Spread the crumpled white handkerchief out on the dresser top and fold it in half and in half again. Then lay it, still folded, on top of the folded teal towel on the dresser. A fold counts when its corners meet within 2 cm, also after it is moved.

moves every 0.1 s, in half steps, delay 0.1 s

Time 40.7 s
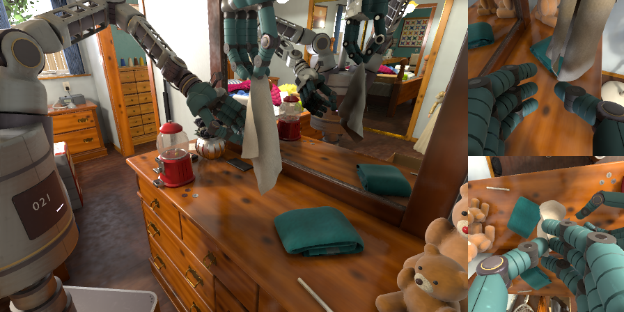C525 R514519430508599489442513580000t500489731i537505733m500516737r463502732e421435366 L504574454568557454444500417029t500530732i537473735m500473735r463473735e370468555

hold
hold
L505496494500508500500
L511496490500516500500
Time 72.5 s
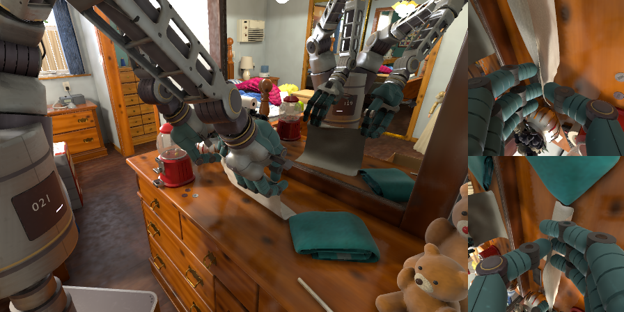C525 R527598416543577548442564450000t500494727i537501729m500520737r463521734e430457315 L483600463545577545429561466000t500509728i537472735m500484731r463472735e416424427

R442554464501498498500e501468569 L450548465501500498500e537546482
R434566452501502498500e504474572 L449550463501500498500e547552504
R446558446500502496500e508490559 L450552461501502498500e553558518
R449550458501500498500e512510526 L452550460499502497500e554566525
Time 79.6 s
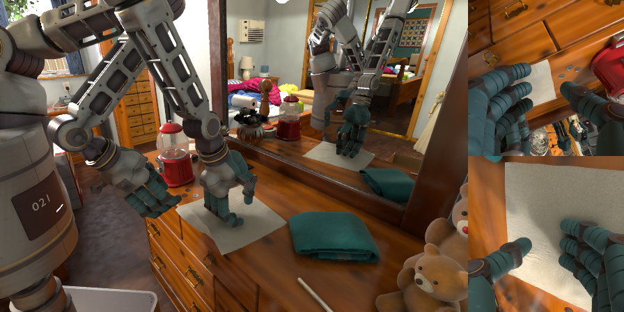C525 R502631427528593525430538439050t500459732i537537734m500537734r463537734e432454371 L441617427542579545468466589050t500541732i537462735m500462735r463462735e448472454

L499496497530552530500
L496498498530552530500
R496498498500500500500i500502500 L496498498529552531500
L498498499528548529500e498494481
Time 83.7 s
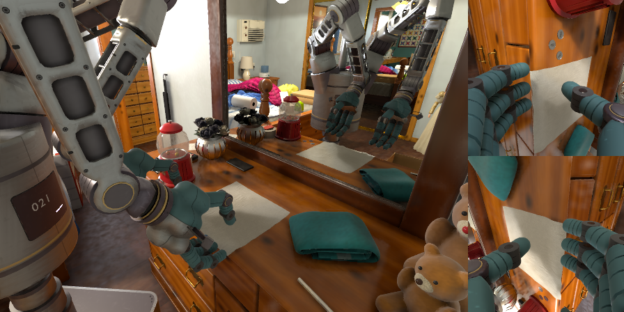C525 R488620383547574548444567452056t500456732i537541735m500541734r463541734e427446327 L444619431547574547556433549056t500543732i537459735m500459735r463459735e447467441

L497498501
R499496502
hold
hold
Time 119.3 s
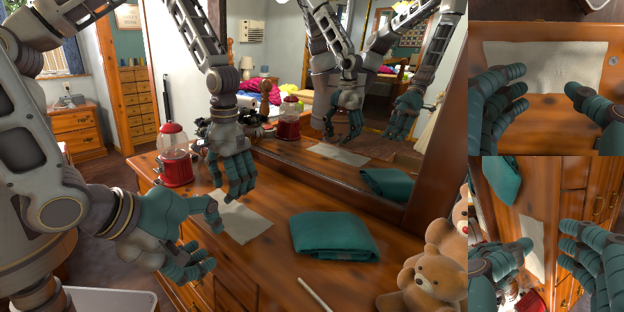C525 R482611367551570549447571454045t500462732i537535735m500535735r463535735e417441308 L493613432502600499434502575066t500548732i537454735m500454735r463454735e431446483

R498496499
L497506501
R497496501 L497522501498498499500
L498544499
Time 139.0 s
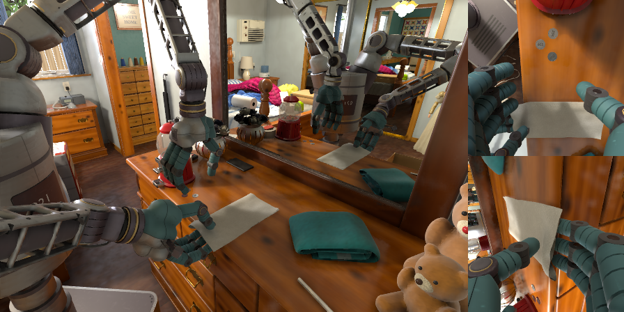C525 R474635402562557554457582462020t500474732i537522735m500523734r463523734e411520264 L465611448496600505575500566110t500570732i537433734m500432735r463433735e419443502

R498486499t500503499i500498499m500498499r500498499
R502492501t500500501i500499500m500499500r500499500
R503498504m500500501
R505500504t500504499i500498500m500498500r500498500
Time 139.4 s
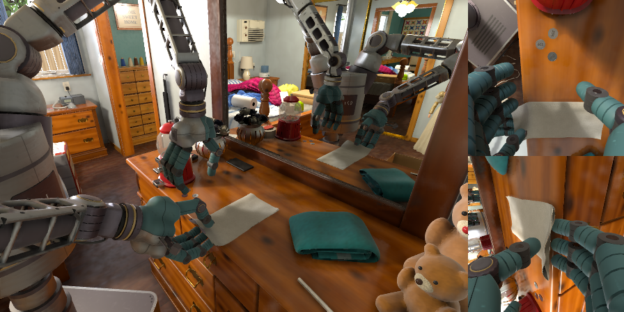C525 R474633402562557554457582462017t500476731i537521734m500521734r463522734e411518264 L465611448496600505575500566110t500570732i537433734m500432735r463433735e419443502

R504500506t500500501i500501500m500501500r500501500
R504498506t500504499i500498500m500498499r500498500
Rt500499501i500501501m500500501r500500501
Rt500501500i500499500m500499500r500499500
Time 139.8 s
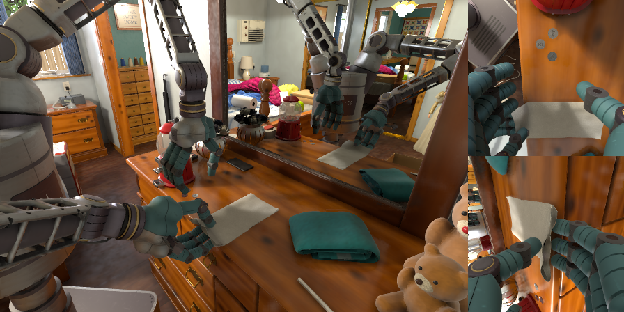C525 R475634403562557554457582462016t500477731i537520734m500521734r463522734e412519265 L465611448496600505575500566110t500570732i537433734m500432735r463433735e419443502

R498496499t500504498i500498499m500497499r500498499
Rt500499500i500501500m500501500r500499500
Rt500498501m500501501
Rr500501501
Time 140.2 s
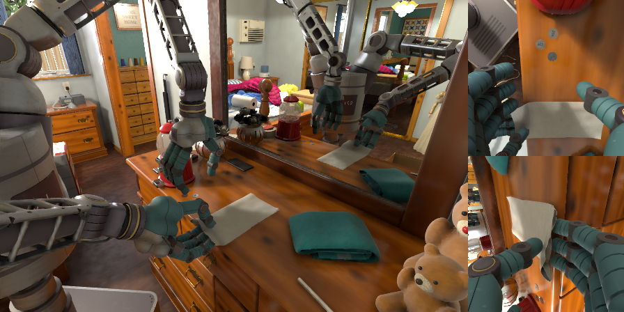C525 R476634403562557554457582462013t500479731i537520734m500520734r463520734e412519265 L465611448496600505575500566110t500570732i537433734m500432735r463433735e419443502

R498496499
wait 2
Rt500503500
Rt500512495m500493497
hold
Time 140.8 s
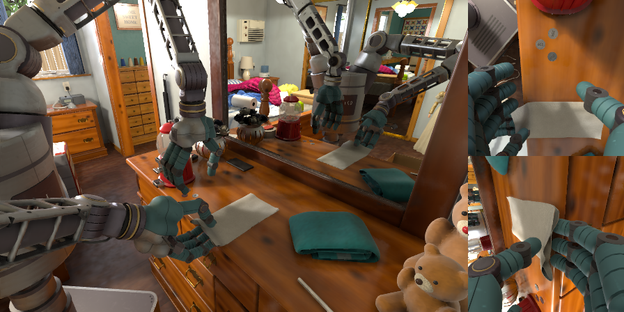C525 R476633403562557554457582462015t500478732i537521734m500521735r463521735e412519265 L465611448496600505575500566110t500570732i537433734m500432735r463433735e419443502

Rt500512495m500493497
Rt500509497m500493497
Rt500508497m500493497
Rt500508497
Rt500509497m500493497
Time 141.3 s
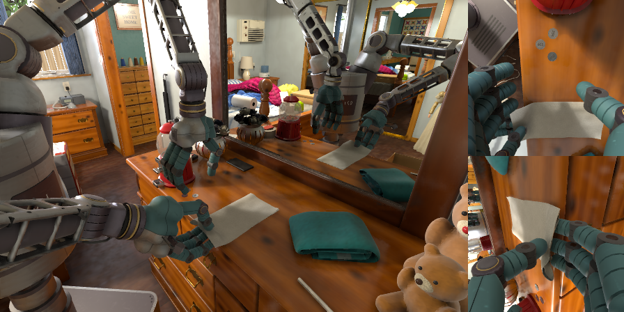C525 R476633403562557554457582462000t500489728i537521734m500517733r463521735e412519265 L465611448496600505575500566110t500570732i537433734m500432735r463433735e419443502

hold
Rt500509497
Rt500509496m500493497
Rt500510496
hold
Rm500493497
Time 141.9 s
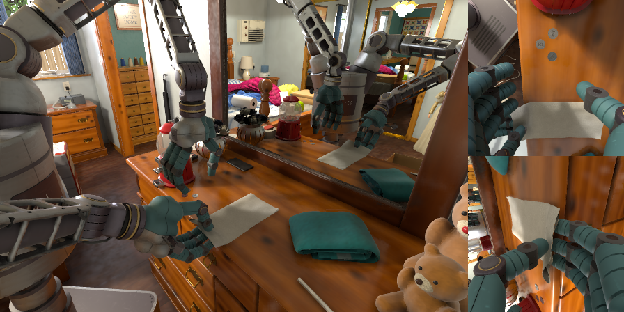C525 R476633403562557554457582462000t500491728i537521734m500519733r463521735e412519265 L465611448496600505575500566110t500570732i537433734m500432735r463433735e419443502

hold
R498496499m500493497
R496486498499500502500
R494470495496500503500
R490458493495500506500m500493497
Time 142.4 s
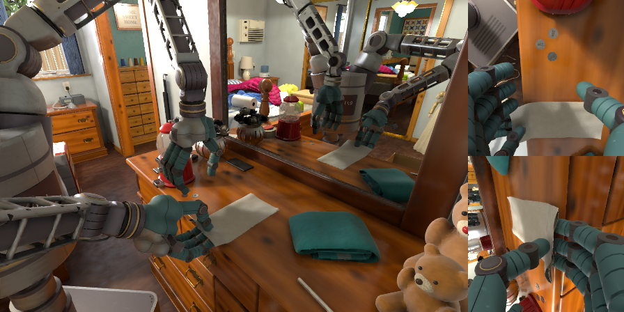C525 R475631402561558554456581462000t500493728i537521734m500520733r463521735e412515265 L465611448496600505575500566110t500570732i537433734m500432735r463433735e419443502

R488452492494500508500
R485448489492500507500
R479450484491500509500e511396523
R474452481491500509500
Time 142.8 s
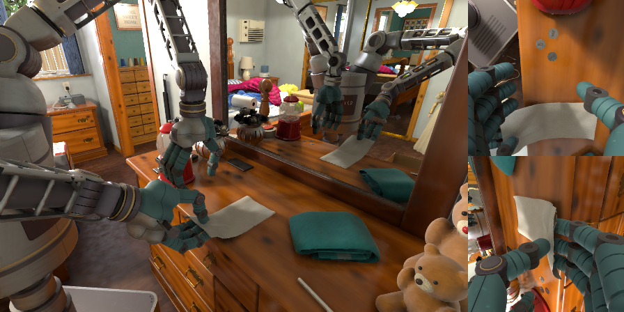C525 R473622400558564551452577458000t500493728i537521734m500521733r463521735e414501267 L465611448496600505575500566110t500570732i537433734m500432735r463433735e419443502

R471454477491500509500
R473460478491500509500
R480468482494500508500
R487480490496500505500
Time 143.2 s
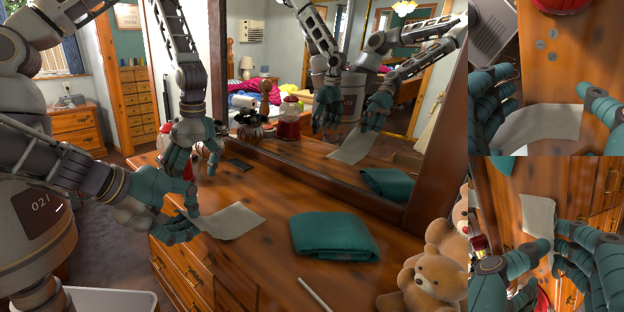C525 R467613395554570547447571454000t500493728i537521734m500521733r463521735e413480271 L464611448496600505575500566110t500570732i537433734m500432735r463433735e419443502

hold
hold
hold
hold
L497496501
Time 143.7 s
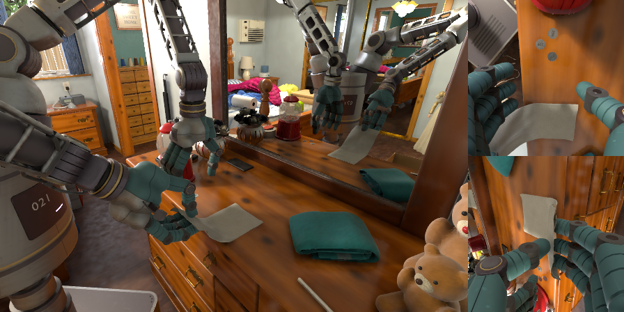C525 R466612394553571546446570453000t500493728i537521734m500521733r463521735e413474272 L465611448496600505575500566110t500570732i537433734m500432735r463433735e419443502

hold
R507496508496500505500
R524496520490500511500
R539496534486500516500e544430598
R547494542484500519500e543428611 L499498502
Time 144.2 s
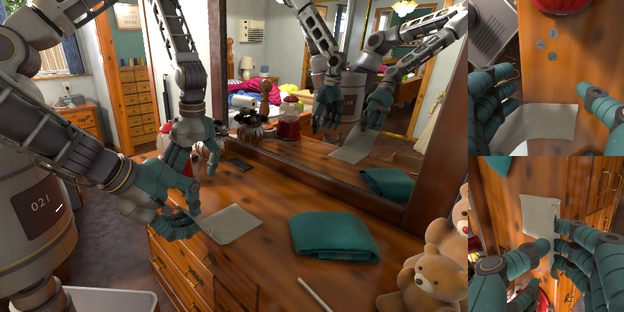C525 R471613398548577542442564449000t500493727i537521734m500521733r463521735e418466283 L465611448496600505575500566110t500570732i537433734m500432735r463433735e419443502

R548494540482500520500e541432621
R544496538483500518500e536438621
R538500536483500517500m500493497e532448621
R534502531484502515500e526458618
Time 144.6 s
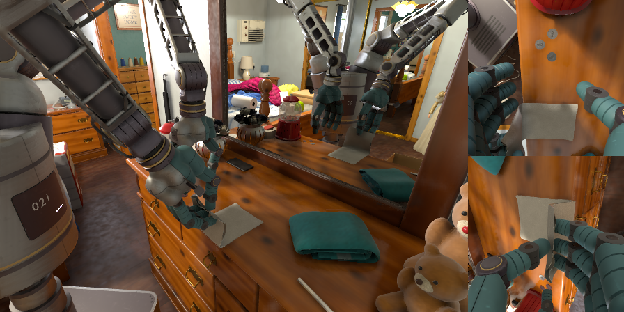C525 R479614405538586534435551443000t500493727i537521734m500521733r463521735e424456301 L465611448496600505575500566110t500570732i537433734m500432735r463433735e419442502

R531504528487502514500e520466613 L499496497
R528506524487502514500e520480600
R528508524486502511500e522504575
R527512523486500511500e527530546
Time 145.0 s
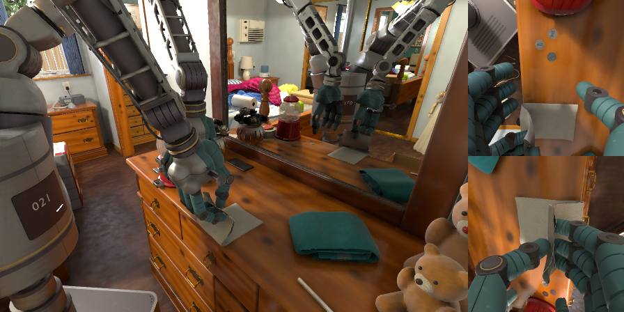C525 R487616411528593525430538439000t500494727i537521734m500522732r463521735e428449323 L465611448496600505575500566110t500570732i537433734m500432735r463433735e419443502

R529518523487500514500 L496498498
R531520528486502516500
R527518526487502514500
R520514523490500511500
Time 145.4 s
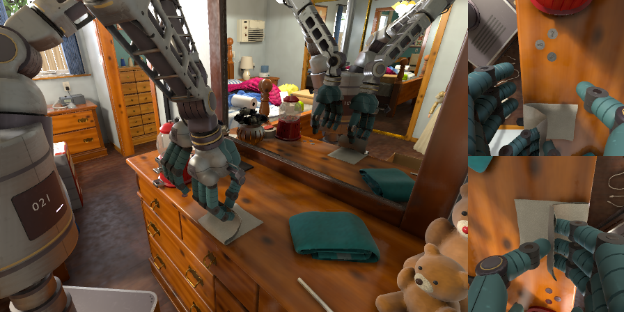C525 R494621417515598513426520436000t500494727i537521734m500522732r463521735e436461333 L465612448496600505575500566110t500570732i537433734m500432735r463433735e419442502

R513506510
hold
hold
hold
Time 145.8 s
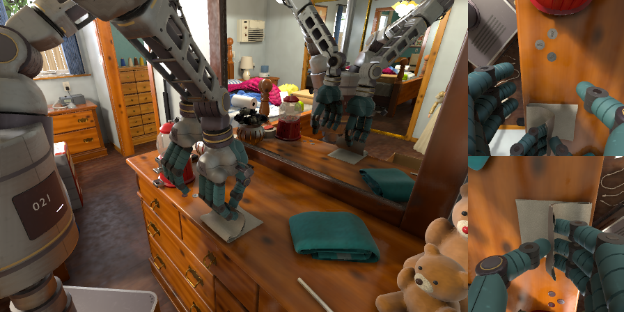C525 R495622419513599512426517435000t500494727i537521734m500522732r463521735e438464335 L465611448496600505575500566110t500570732i537433734m500432735r463433735e419442502

hold
R498498499
hold
hold
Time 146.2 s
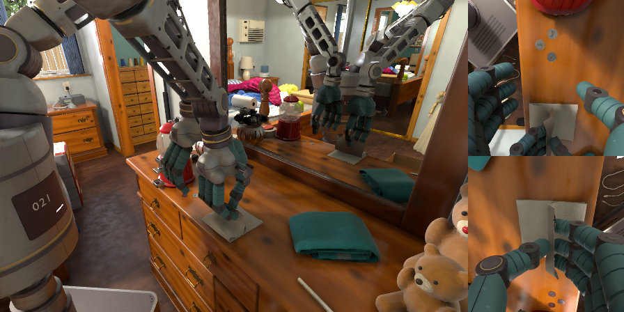C525 R496622419513598512426518435000t500494727i537521734m500522732r463521735e438464335 L465612448496600505575500566110t500570732i537433734m500432735r463433735e419443502

R507502508496500505500
R517508517491500509500
R520514523490500511500
R521514521490500511500
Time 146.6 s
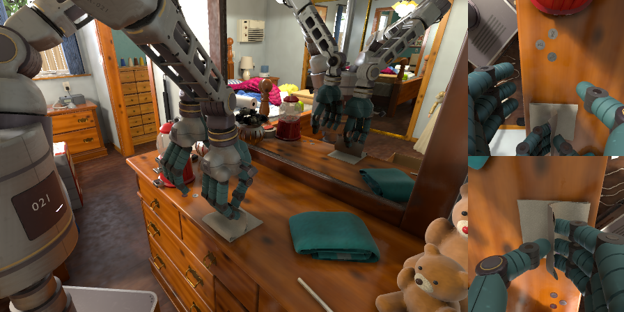C525 R499624422507599507425510435000t500494727i537521734m500522732r463521735e441471340 L465612448496600505575500566110t500570732i537433734m500432735r463433735e419442502

R520514518491500509500
R517514517492500507500
R514516513493502506500
R515514511493500506500
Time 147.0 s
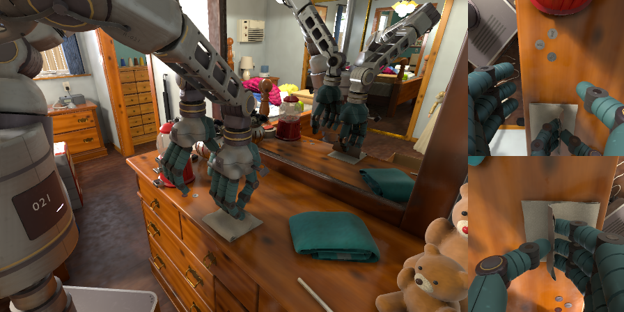C525 R502628426499600500425499434000t500494727i537521734m500522732r463521735e444482349 L465611448496600505575500566110t500570732i537433734m500432735r463433735e419442502

R513512510493500506500
R511512510494500504500
R506506507496500500500
R500500500498500499500
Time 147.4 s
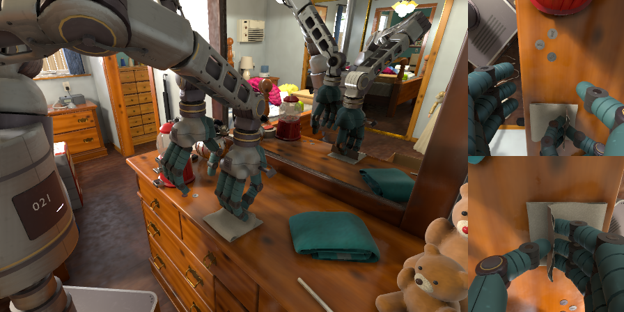C525 R505631428494600496425493434000t500494727i537521734m500522732r463521735e445488356 L465612448496600505575500566110t500570732i537433734m500432735r463433735e419442502

hold
hold
hold
R498496499501500498500
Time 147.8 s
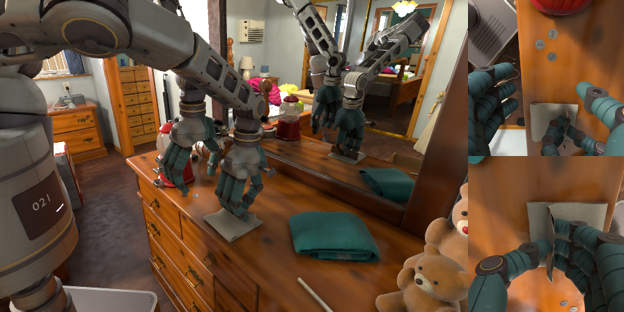C525 R505631428495600496425493434000t500494727i537521734m500522732r463521735e445489357 L465611448496600505575500566110t500570732i537433734m500432735r463433735e419442502

hold
Rt500476505i500502500m500502502r500503500
R500496500t500466506i500508500m500508503r500508500
R502496501t500459505i500513500m500516503r500513500
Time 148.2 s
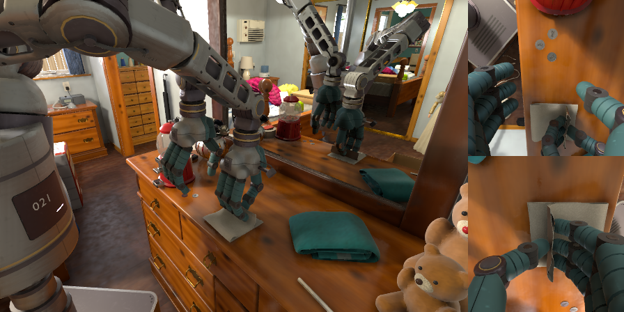C525 R505631428495600496425494434008t500486729i537522735m500522733r463522735e445488357 L465611448496600505575500566110t500570732i537433734m500432735r463433735e419442502

R501496503t500475501i500517500m500518501r500517500
R501494503t500489500i500513500
R503494504t500499499m500506499
R503496504
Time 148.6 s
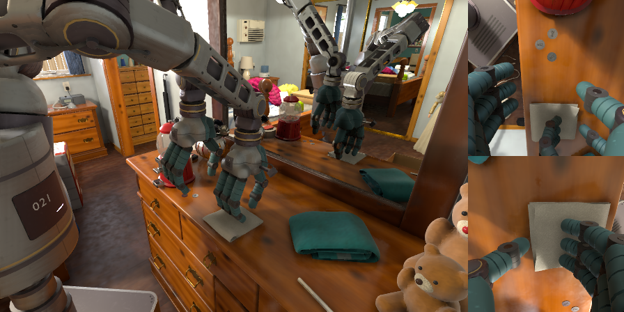C525 R506631429495600496425493434057t500455732i537539735m500540735r463539735e445489358 L465612448496600505575500566110t500570732i537433734m500432735r463433735e419442502

R503496504
R505494504
R505494504
R505496504
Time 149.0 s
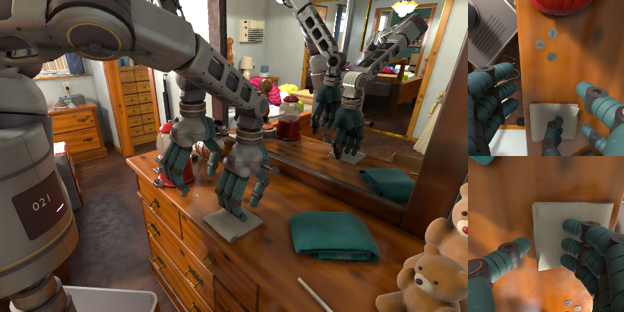C525 R507631430495600496425493434056t500456732i537541735m500540734r463540735e446490359 L465611448496600505575500566110t500570732i537433734m500432735r463433735e419442502

R506498505
R507496508
R509496509
R513496510
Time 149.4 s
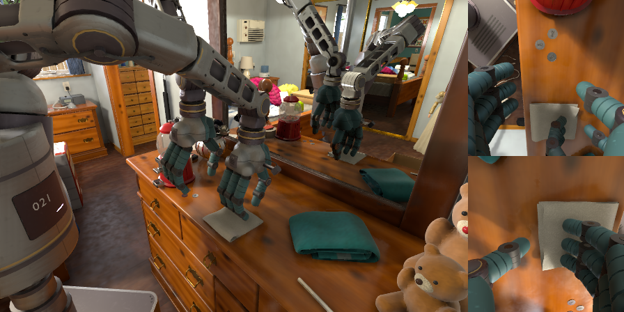C525 R510631432495600496425493434056t500456732i537541735m500540734r463540735e446492362 L465611448496600505575500566110t500570732i537433734m500432735r463433735e419442502

R513496510
R513496510
R513492510
R511486510
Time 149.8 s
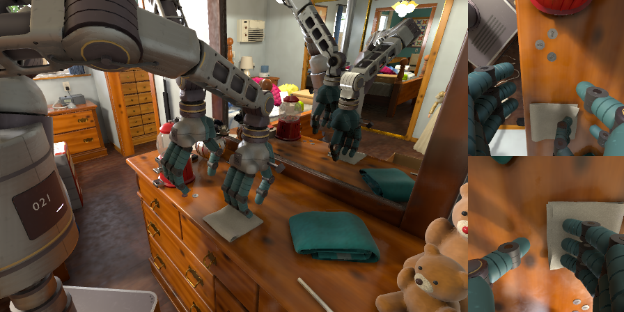C525 R513631434495600496425493434056t500456732i537541735m500540734r463540735e446495365 L465612448496600505575500566110t500570732i537433734m500432735r463433735e419442502

R507480508
R503474504
R502468501
R500472500
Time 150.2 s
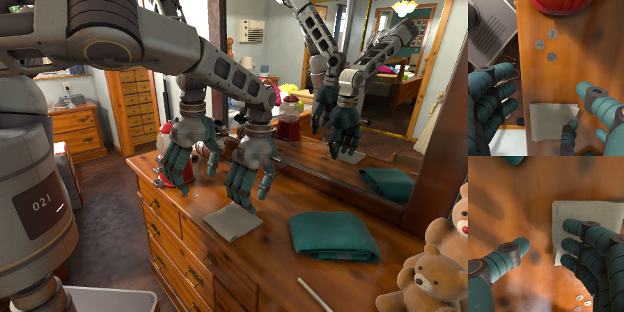C525 R514627436495600496425493434056t500456732i537541735m500540734r463540735e445495367 L465612448496600505575500566110t500570732i537433734m500432735r463433735e419442502

R498484499
hold
hold
hold
hold
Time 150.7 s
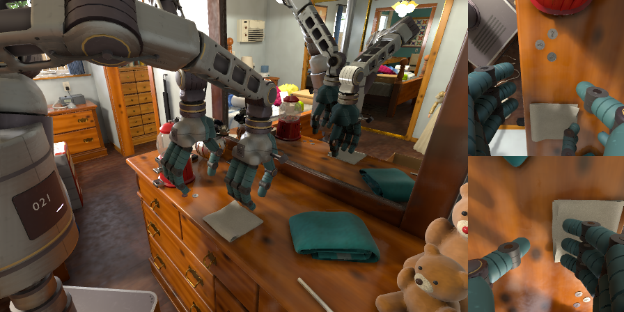C525 R515624436495600496425494434056t500456732i537541735m500540734r463540735e445493367 L465612448496600505575500566110t500570732i537433734m500432735r463433735e419442502

R497494496
hold
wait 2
R483498485
R467498471
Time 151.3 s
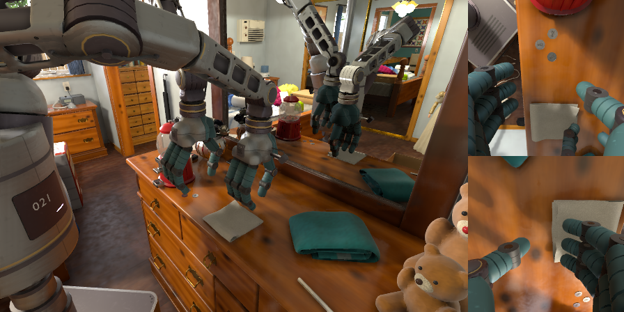C525 R515624436495600496425494434056t500456732i537541735m500540734r463540735e445493366 L465611448496600505575500566110t500570732i537433734m500432735r463433735e419442502

R451496455504500497500
R438496444504500497500
R430498436504500497500 L497496496500500500500
R428498437e488452437
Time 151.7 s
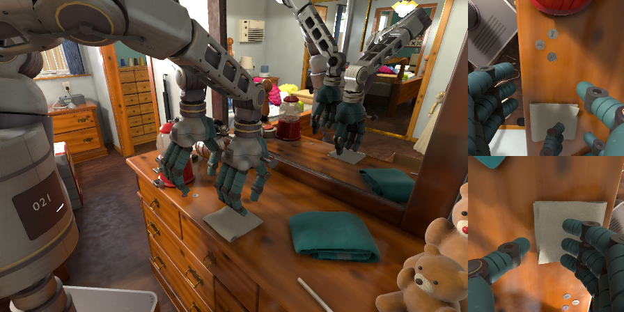C525 R505625428498600497425497434056t500456732i537541735m500540734r463540735e444483354 L465611448496600505575500566110t500570732i537433734m500432735r463433735e419442502

R430496438504500502500
R431500439502500501500
R438508444 L498496499
R447516453501500503500
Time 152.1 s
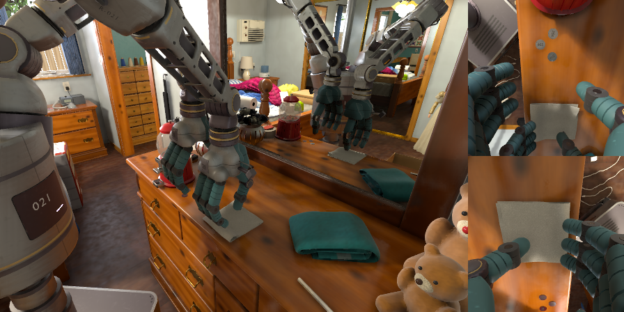C525 R490625415501600500425501434056t500456732i537541735m500541734r463540735e440469340 L465612448496600504575500566110t500570732i537433734m500432735r463433735e419443502

R466524469
R483528483 L498498499
R494524495
R497518496
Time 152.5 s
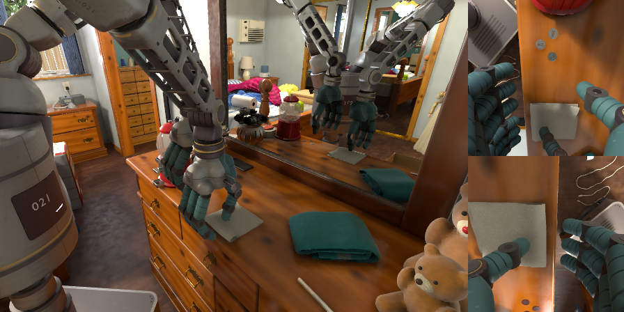C525 R483631408501600501425501434056t500456732i537541735m500541734r463541735e440469335 L465612448496600504575500566110t500570732i537433734m500432735r463433735e419443502

R496514498
R497512496
R493508492503500495500
R486508487506500492500
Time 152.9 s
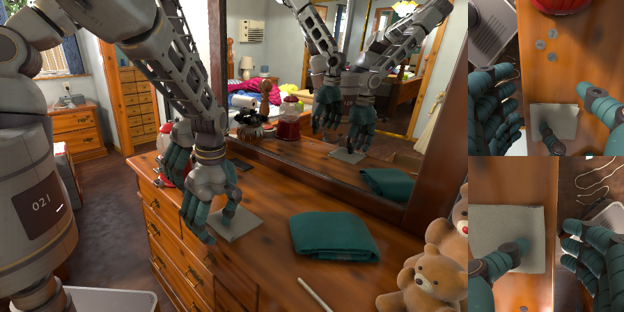C525 R483634408500600501425501434056t500457731i537541735m500541734r463541735e440471335 L465611448496600504575500566110t500570732i537433734m500432735r463433735e419443502

R482510483510500489500t500500501
R477510478510500489500
R475508477510500489500
R476508480510500489500t500503500
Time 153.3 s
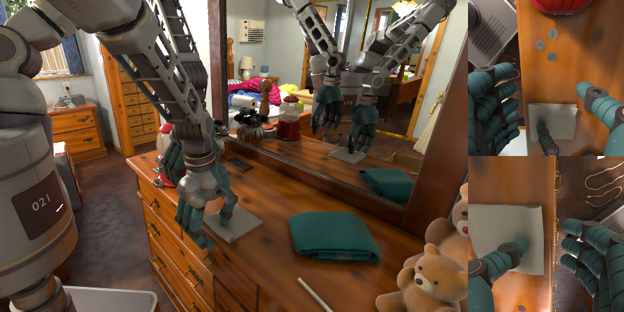C525 R480636405509599508425512435058t500454732i537541735m500541734r463541735e438465332 L465612448496600504575500566110t500570732i537433734m500432735r463433735e419443502

R479508479508500488500
R475508482509500491500t500504500
R474508479508500493500
R474508479509500491500e499516460
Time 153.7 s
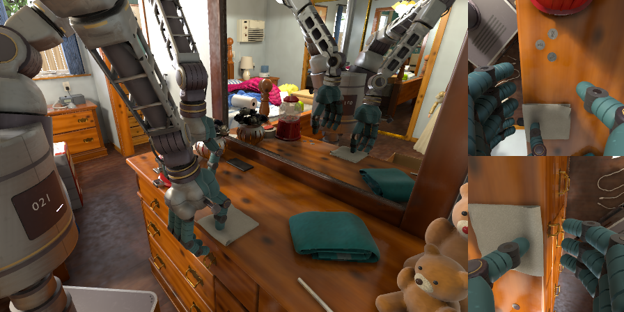C525 R477637402519597516427524436057t500456732i537541735m500541734r463541735e435459331 L465612448496600504575500566110t500570732i537433734m500432735r463433735e419443502

R474510481509500491500t500503499
R478508485508500493500
R486504491506500496500t500503499
hold
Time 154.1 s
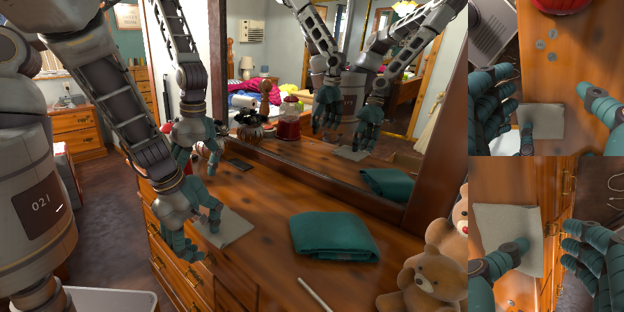C525 R473638399526594522429534438056t500456732i537541735m500541734r463541735e434465317 L465611448496600504575500566110t500570732i537433734m500432735r463433735e419443502

hold
hold
hold
hold
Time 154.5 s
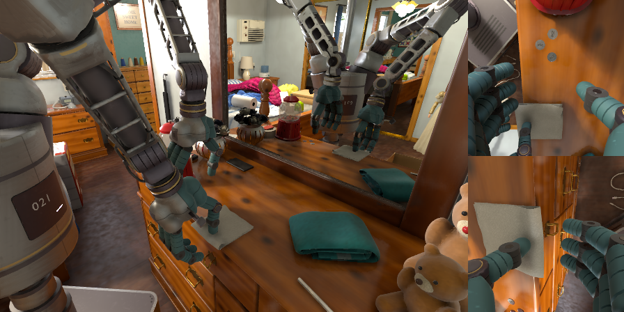C525 R473639399527594523429535439055t500457732i537541735m500541734r463541735e434466314 L465612448496600504575500566110t500570732i537433734m500432735r463433735e419443502

R495496497506500492500t500503500i500498500m500498500r500497500e496522465
R495492497515500483500t500508500i500492500m500493500r500492500e488552417
R497492496521500474500t500512500i500488500m500488500r500488500e479584384
R503494499524500472500t500512500i500488500m500489500r500488500e472606376 L497496496
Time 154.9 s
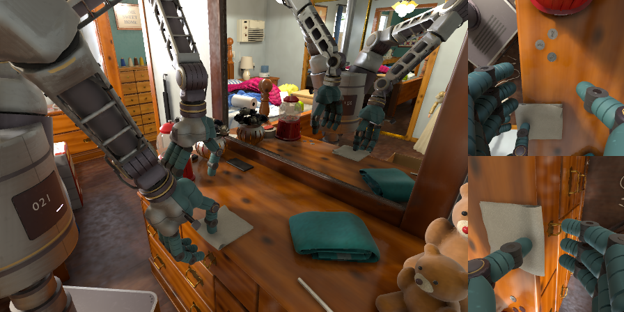C525 R473638399534590529432545441047t500462732i537537735m500537734r463536735e433471307 L465612448496600504575500566110t500570732i537433734m500432735r463433735e419443502

R505500504527498471500t500512500i500488500m500488500r500487500e465626382
R509504509528498469500t500501500i500499500m500499500r500499500
R507506510527500471500t500504499i500498499m500498499r500498499e442660384 Le505504498
R508504506527500471500t500503500i500497500m500497500r500496500e429662398 L498496499
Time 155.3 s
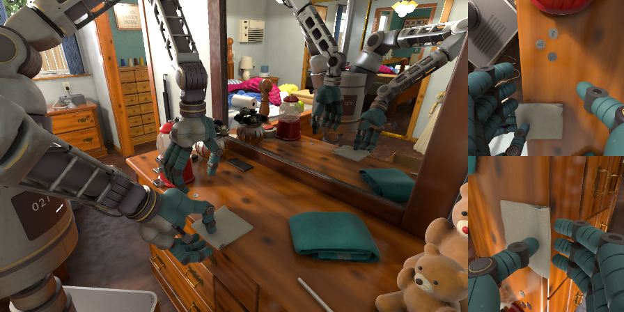C525 R475639401552573545445569452027t500472732i537527734m500527734r463526735e424501278 L465612448496600504575500566110t500570732i537433734m500432735r463433735e419443502

R506500505523500475500r500495500e429636416
R504496502517500482500t500503500i500496500e439602441 Le504510506
R499488502512500488500t500501500i500499500m500500501
R497484501t500504498i500498499m500498499r500497499
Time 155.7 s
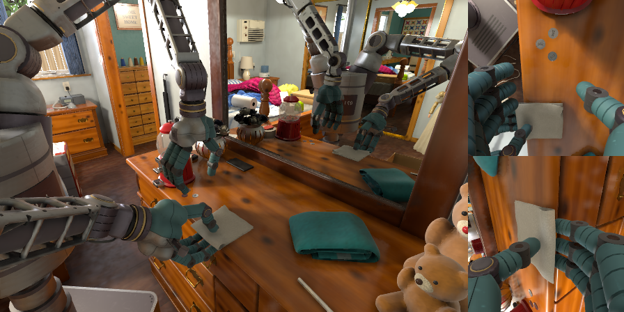C525 R477638402561559553455580461020t500475732i537522734m500523735r463521735e413521266 L464611448496600505575500566110t500570732i537433734m500432735r463433735e419443503

R496480500t500501500i500498500m500497500r500499500
R497478501t500503499m500498499r500498499
R499480502t500503500i500499500m500498500
R500484500t500498501m500500501r500501500
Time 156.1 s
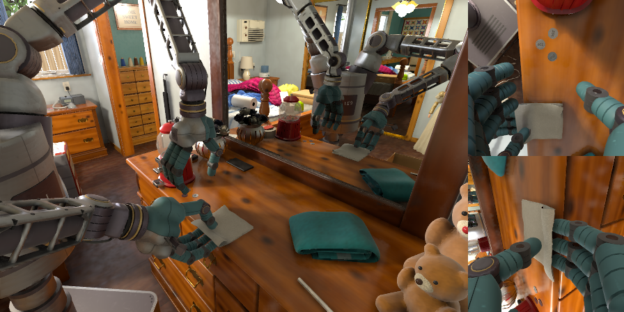C525 R477634403561558553456581462015t500478731i537521734m500521734r463520734e412519265 L465611448496600504575500566110t500570732i537433734m500432735r463433735e419443503

R502486501t500499500i500499500m500499500r500499500
R503488504t500498501i500500501r500501500
hold
hold
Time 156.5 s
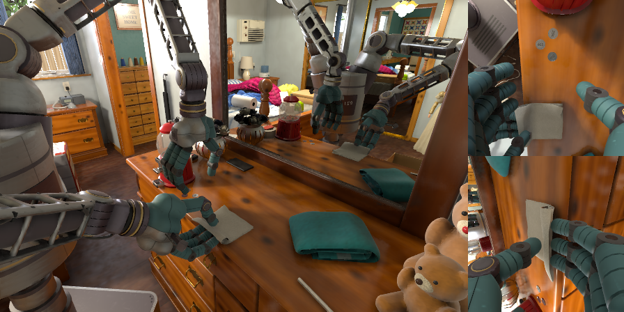C525 R477632403561558554456581462016t500477731i537521735m500521734r463520734e412517265 L465611448496600505575500566110t500570732i537433734m500432735r463433735e419443503

hold
Ri500500499
R497496501
hold
R499498502
hold
R497498501
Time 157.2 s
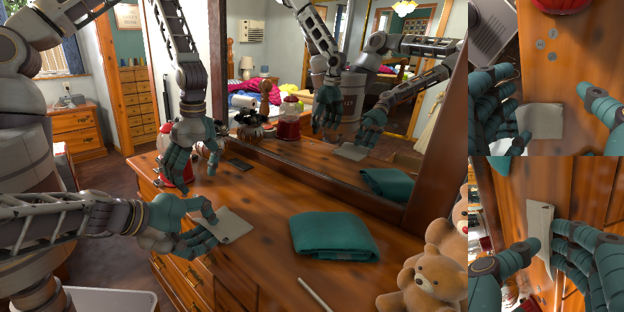C525 R477632403561558554456581462016t500476732i537521734m500520734r463521734e412518265 L465611448496600504575500566110t500570732i537433734m500432735r463433735e419443503

hold
hold
R500494500
R503492504
R504492506
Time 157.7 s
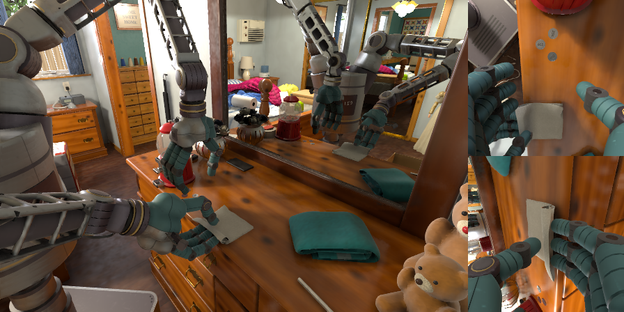C525 R478632403561558554456581462016t500476732i537521734m500520734r463521734e412518266 L465611448496600504575500566110t500570732i537433734m500432735r463433735e419443503

R506492507497500501500
R505492504
R505492504499500502500
R503494504499500502500
